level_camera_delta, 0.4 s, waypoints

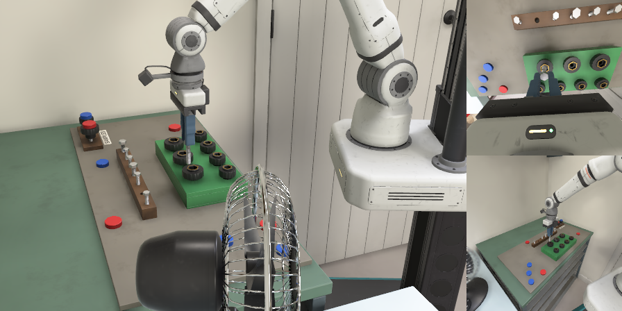R -95 503 1093, -1 100 -1, -36 1 93, 16. Camera 658, 0 45 89, 100 -1 0

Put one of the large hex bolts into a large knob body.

R508505504500499500491
